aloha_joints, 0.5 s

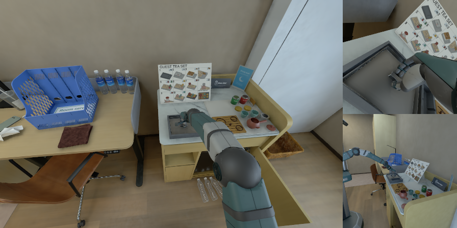R joints -67 54 66 20 -1, 333 711 29, 3 1 -100, 37 93 2, 23, tips 15 27 125, 23 66 125, 7 66 125. Torso joints 630. Base. Head 60 45. Camera -19 276 692, 35 60 -71, 87 -50 1
[-1.175, 0.947, 1.153, 0.358, -0.024, 0.24, 0.015, 0.027, 0.125, 0.023, 0.066, 0.125, 0.007, 0.066, 0.125, 0.630, 0.000, 0.000, 0.000, 1.049, 0.779]

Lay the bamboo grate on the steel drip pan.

[-1.160, 0.781, 1.368, 0.316, -0.024, 0.24, 0.015, 0.027, 0.124, 0.023, 0.066, 0.125, 0.007, 0.065, 0.125, 0.630, 0.000, 0.000, 0.000, 1.047, 0.779]
